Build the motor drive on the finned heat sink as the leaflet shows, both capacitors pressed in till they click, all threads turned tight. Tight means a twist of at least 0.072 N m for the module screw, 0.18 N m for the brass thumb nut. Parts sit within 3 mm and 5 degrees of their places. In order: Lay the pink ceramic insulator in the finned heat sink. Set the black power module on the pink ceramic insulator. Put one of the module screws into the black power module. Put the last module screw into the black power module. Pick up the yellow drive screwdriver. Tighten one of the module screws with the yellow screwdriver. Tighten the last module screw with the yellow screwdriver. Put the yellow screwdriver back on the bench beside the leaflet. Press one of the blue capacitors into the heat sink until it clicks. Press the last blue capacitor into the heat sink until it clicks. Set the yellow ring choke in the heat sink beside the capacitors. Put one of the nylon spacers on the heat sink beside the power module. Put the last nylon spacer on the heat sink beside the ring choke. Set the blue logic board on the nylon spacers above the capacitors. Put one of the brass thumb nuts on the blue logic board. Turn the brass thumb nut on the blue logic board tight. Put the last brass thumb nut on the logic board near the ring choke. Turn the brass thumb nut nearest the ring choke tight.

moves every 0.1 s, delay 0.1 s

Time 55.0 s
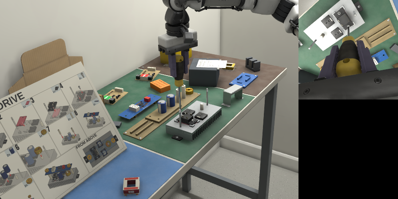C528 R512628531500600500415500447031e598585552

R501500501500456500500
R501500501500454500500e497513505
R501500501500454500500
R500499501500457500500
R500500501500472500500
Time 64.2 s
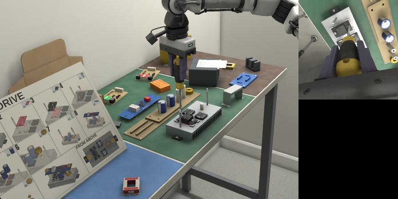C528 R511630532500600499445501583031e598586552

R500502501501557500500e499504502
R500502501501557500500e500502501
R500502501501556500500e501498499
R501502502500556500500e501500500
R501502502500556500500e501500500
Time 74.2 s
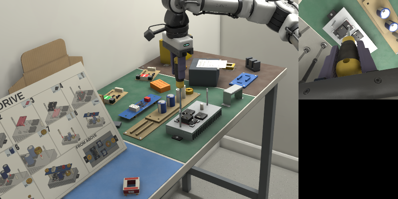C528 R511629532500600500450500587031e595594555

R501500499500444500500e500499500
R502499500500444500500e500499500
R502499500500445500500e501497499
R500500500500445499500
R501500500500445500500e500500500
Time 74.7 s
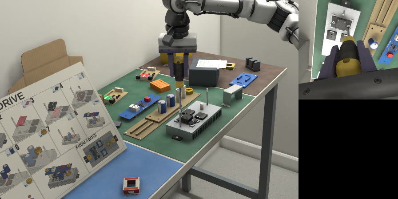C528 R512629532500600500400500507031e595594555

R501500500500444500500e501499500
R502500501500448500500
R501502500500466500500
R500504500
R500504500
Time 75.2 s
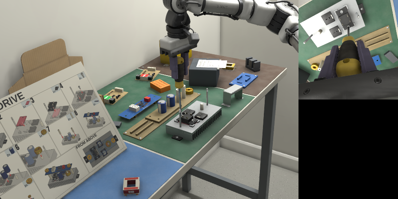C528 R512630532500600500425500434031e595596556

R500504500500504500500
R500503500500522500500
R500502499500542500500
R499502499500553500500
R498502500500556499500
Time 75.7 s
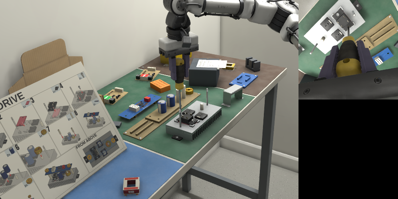C528 R512631531499600500406500466031e596595556

R498502502499556499500e501489496
R499502500500556500500
R499502501500556500500
R499502501500556500500e502492497
R499502501500556500500e500498499
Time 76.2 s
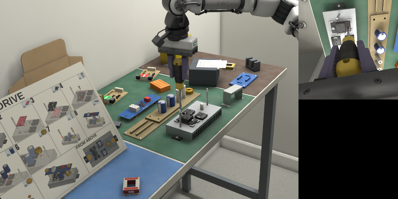C528 R511631532500600500414500551031e597587553

R500502502500556500500e500497499
R500502502500556500500e500500500
R500502502500556500500e500501500
R499502501501556499500e498504501
R501502500501556500500
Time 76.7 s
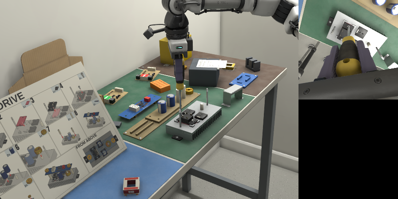C528 R511631532500600499504501600031e598586553

R501502502500556500500e501501501
R501502502500556500500e502500501
R500502502500555499500e499502501
R501502502500555499500e501500500
R502502501500556500500e501503501
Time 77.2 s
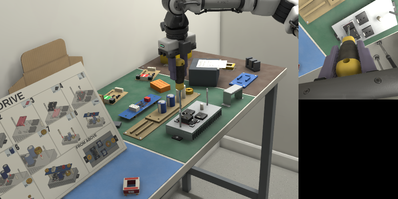C528 R511631533500600500585500552031e598586553

R502502501500556500500e502501501
R501502499501556499500e501497499
R501502500500555499500e501497499
R502502500500555500500e500502501
R502502500500552500500
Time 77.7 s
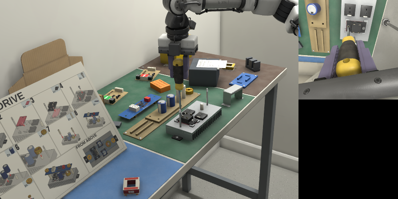C528 R512631533500600500591500458031e599586553

R500502500500534499500e501497498
R500502500500514499500
hold
hold
R500500500
R500498500
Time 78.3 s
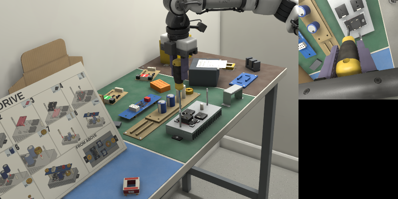C528 R512631533500600500567500426031e599585552

R500496500
R501495500500496500500
R500497501500478500500
R499499501500458500500
R499500501500447500500
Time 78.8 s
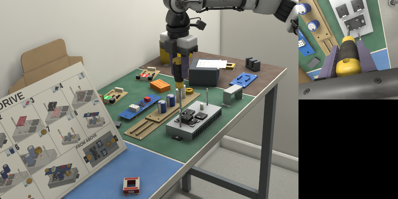C528 R512629533500600500575500434031e599586552

R499499500500445500500
R498499500500445500500e492519506
R498500500500445500500
R499501500500445500500e498505502
R499500500500445500500
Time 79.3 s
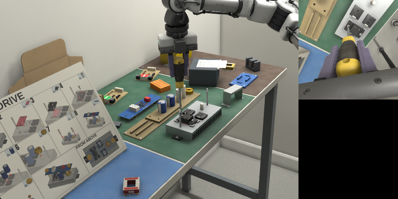C528 R511629533500600500597500524031e595595555

R499499499500445500500e500497499
R499500499500445500500e500498499
R499500499500445500500
R499499498500444500500e500500500
R500500498500444500500e500500500
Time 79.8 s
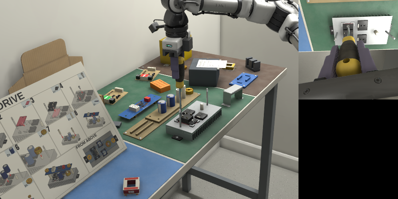C528 R511629533500600500544500590031e594595555

R501500499500445500500e500500500
R501500498500445500500e502499500
R501500499500445500500
R501499499500445500500e502496499
R501500499500444500500e500497499
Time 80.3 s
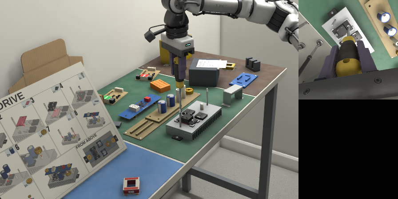C528 R511629532500600500441500581031e595595555

R501499499500444500500e500500500
R501500499500445500500e500500500
R500500500500445499500
R501500500500445499500e502496499
R502500500500445500500
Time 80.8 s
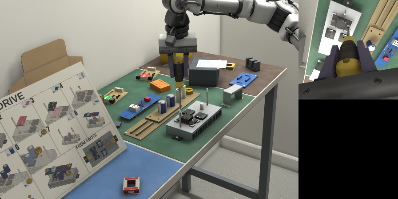C528 R512629532500600500400500496031e595595555

R502499501500448500500e501505502
R501500500500466500500
R500500500
R500500500500498500500
hold
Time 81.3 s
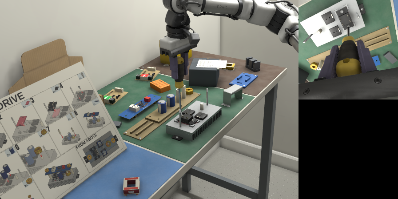C528 R512629532500600500425500433031e595596556

hold
R500502500500500500500e502496499
R499503500e502493498
R500504500e502496499
R500504500500503500500e502499500
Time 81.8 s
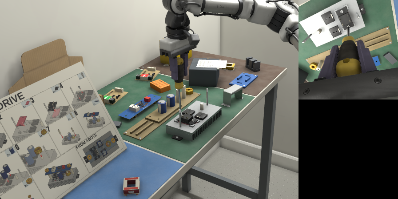C528 R512630532500600500426500433031e595595556

R499503500500522500500
R499502500500542500500
R498502500500553500500
R498502500500555500500
R498502501500556500500
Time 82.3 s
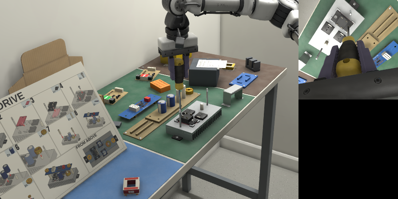C528 R511631532501600500401501484031e596591554

R500502501500556501500e504489496
R500502501500556501500e501501501
R498502500501556500500e500501500
R499502501500556500500e498501500
R499502502500556500500e500500500
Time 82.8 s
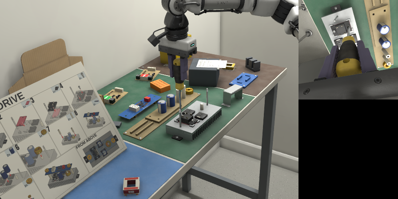C528 R511631532501600500432500574031e597587553

R499502502500556500500e501499500
R499502501501556500500e500501500
R500502501501555500500e501500500
R500502502500555500500e501504502
R500502502500556500500e502498500
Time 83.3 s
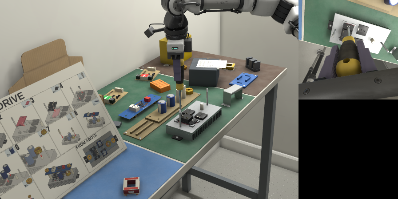C528 R511631532500600500523500597031e597586552

R500502501501556500500e501502501
R501502501501556500500e502499500
R501502502500556500500e502501501
R501502502500556500500e503499500
R501502500501555500500e501503501
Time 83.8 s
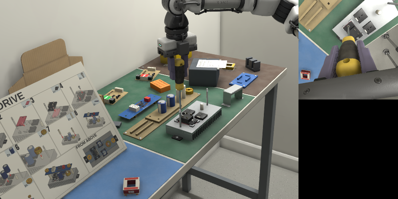C528 R511631533500600499594500534031e598586553

R502502500501555500500e501502501
R502502501500556500500e502498500
R501502500500556500500e502499500
R501502500500552500500e501498499
R501502499501534500500
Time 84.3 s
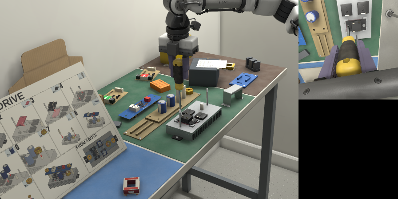C528 R512631533500600499586500449031e599586553

R501502500500514500500
hold
hold
R500500501
R500498501
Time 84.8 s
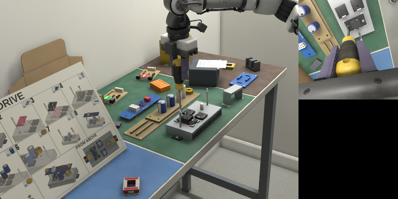C528 R512631533500600500567500426031e599585552

R500496500
R500495499501496500500
R500497500501478500500
R499499501500458500500
R498500501500447499500
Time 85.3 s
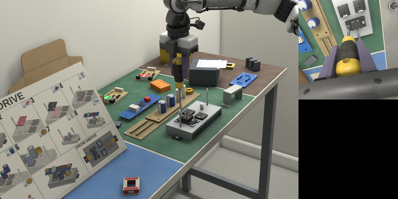C528 R512630533500600500580500441031e599585552

R499500500500445500500
R499500500500445500500e492520506
R499499500500445500500
R498500500500445500500e496505501
R498500500500445500500
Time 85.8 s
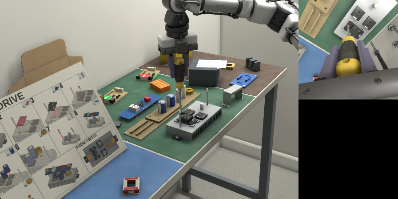C528 R511630533500600500594500533031e595595555

R499500499500445500500e497501500
R499500499500445500500e500497499
R499500499500445500500
R500499498500445500500e501496499
R500500498500444500500
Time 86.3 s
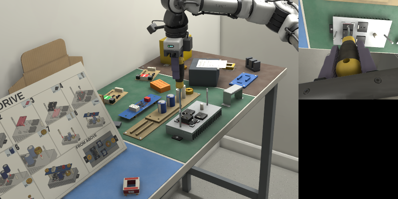C528 R511630533500600500525500597031e595595555

R500500499500444500500e500501500
R500500498500445500500e500498499
R501499499500449500500
R501499499500466500500
hold
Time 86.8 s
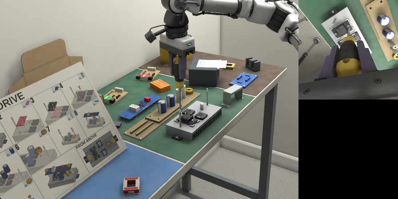C528 R511629532500600500437500578031e595594555

hold
R500500500500500500500
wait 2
R500501500
R500503500
R501504501
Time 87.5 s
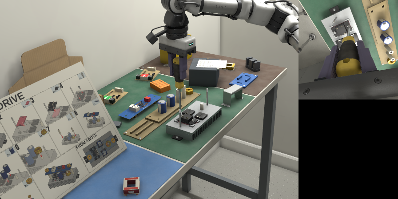C528 R511630532500600500433500574031e594596556

R501504501500504500500
R500503501500522500500
R499503500501541500500
R500503502500553500500
R500502502500555500500
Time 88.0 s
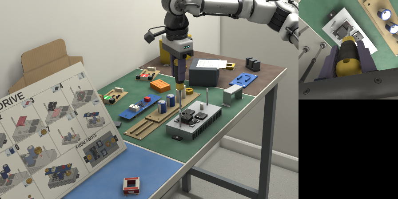C528 R511631532500600500465500594031e595594555

R500502502500556500500
R499502501501556499500
R499502501501556499500e501495498
R501502502500554500500
R500500500500493500500e501498499
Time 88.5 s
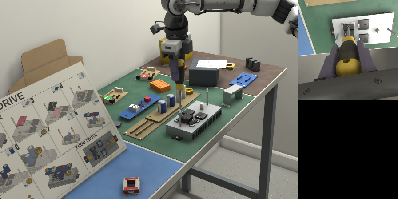C528 R511631532500600500558500581031e597587553

hold
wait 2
R500500500500500500500
hold
R500500500500502500500
R500500501500505500500
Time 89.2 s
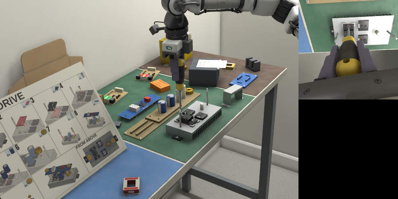C528 R511631532500600500545500589031e598586552

R500497500
R500493500
R503487498
R507485495
R514488490
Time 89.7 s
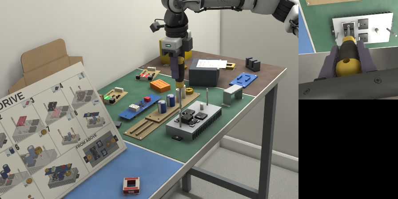C528 R511628532500600500549500587031e598584552

R520494486e513502503
R520501486e511513508
R516506489e508515508
R509508493
R504506496500498500500
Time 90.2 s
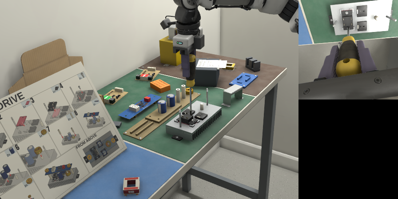C528 R519626527500600500549500587031e603587553

R501504498500480500500
R500502499500458500500e496510504
R500500499500446500500
R500499499500443500500
R500500498500443500500e493514504
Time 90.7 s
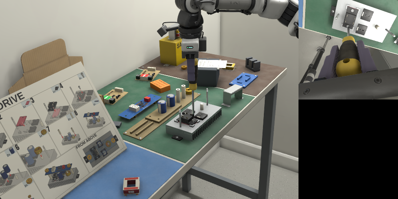C528 R521628525500600500503500600031e603591555

R499500499500443499500e498500500
R500500499500443499500e499500500
R501499499500442500500e502497499
R501500499500442500500e502500500
R502500500500443500500e503494498
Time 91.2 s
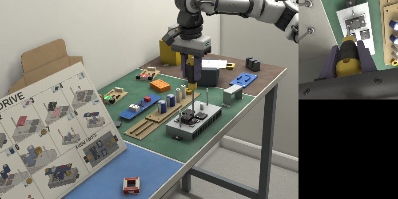C528 R521628525500600500417500555031e601594556

R502500499500443500500e501502501
R502499500500443500500e502499500
R501500500500442500500e500503501
R501500501500442500500e502497499
R501500501500442500500e500503501
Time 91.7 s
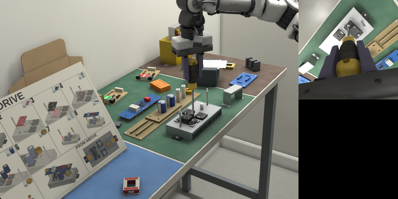C528 R521628525500600500409500458031e602594556

R501499502500443500500e501499500
R501500501500443500500
R501500500501445500500e497505501
R500500501500462500500
R499499501500484499500
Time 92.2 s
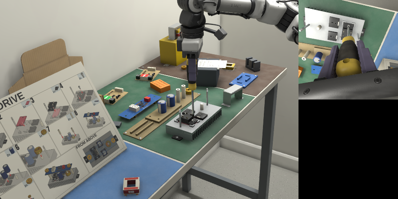C528 R522628525500600500487500401031e602596557

hold
hold
R500501500
R500501499
R499503499
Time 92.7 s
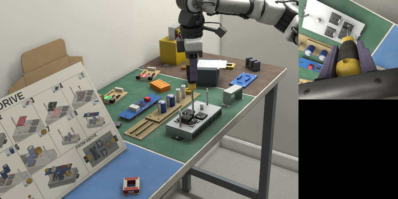C528 R522628525500600500501500400031e601596557

R499504499
R500505500
R500504500
R500503500
hold
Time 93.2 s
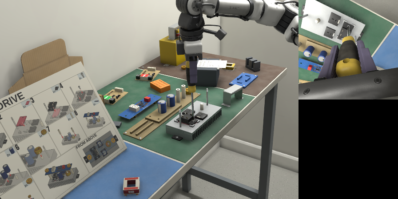C528 R522630525500600500501500400031e601597557

hold
R500503500
R502504499500503501500
R502504499500523501500e507491498
R500504500499544500500e508482495
R498504499499556499500e507477492
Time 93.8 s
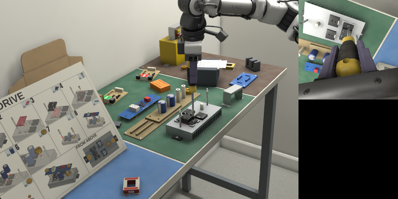C528 R522630525499600501481500402031e603596557

R499504500499559499500
R500504498500559500500
R499504499500559500500e503492497
R499504499500559500500e498502501
R499504500499560500500e498504502
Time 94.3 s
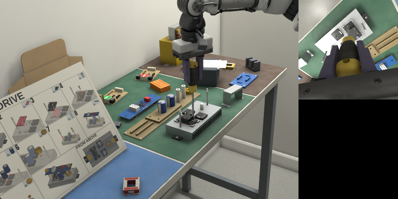C528 R521630524499600501406500465031e606585553

R499504500499560500500e498505502
R499504501499559500500e500499500
R499504501499559500500e499502501
R499504501499559500500e500500500
R500504501499559500500e498504501
